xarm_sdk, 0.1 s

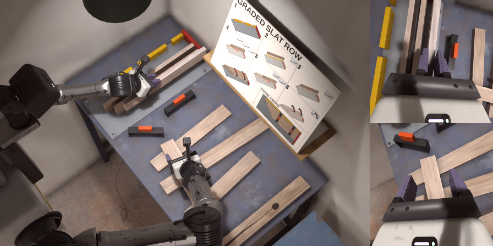R 525 -76 104, 18 77 -61, 96 -26 -4, 72. L 624 210 132, 76 0 -65, 1 -100 0, 16. Camera 171 -643 1800, 24 35 -91, 79 -61 -3
right.set_servo_cartesian([525.3, -75.6, 104.2, -175.9, -52.4, 71.7])
right.set_gripper_position(655)
left.set_servo_cartesian([623.9, 210.0, 131.5, 179.8, -49.5, 0.6])
left.set_gripper_position(145)

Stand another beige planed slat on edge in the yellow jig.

right.set_servo_cartesian([516.8, -83.2, 97.4, -179.4, -50.5, 78.9])
left.set_servo_cartesian([623.9, 210.1, 131.3, 179.7, -49.6, 0.7])
left.set_gripper_position(68)
